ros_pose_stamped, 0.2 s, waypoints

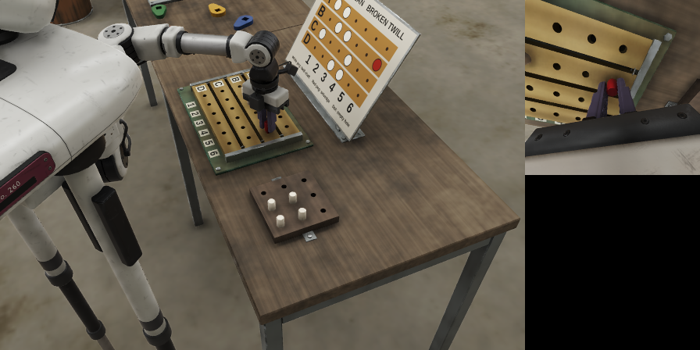R 645 -147 912, 1 -1 -100, -15 -99 0, 17. Base. Camera -183 -671 1722, 58 39 -71, 51 -86 -5
pose: {position: {x: 0.6446, y: -0.1474, z: 0.9123}, orientation: {x: 0.997, y: -0.074, z: 0.003, w: 0.002}}
gripper: {position: 0.0169}
base: {forward: 0.0000, left: 0.0000, turn_left: 0.000}

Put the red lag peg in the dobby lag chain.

pose: {position: {x: 0.6447, y: -0.1474, z: 0.9042}, orientation: {x: 0.997, y: -0.074, z: -0.002, w: 0.000}}
gripper: {position: 0.0000}
base: {forward: -0.0001, left: -0.0002, turn_left: 0.000}
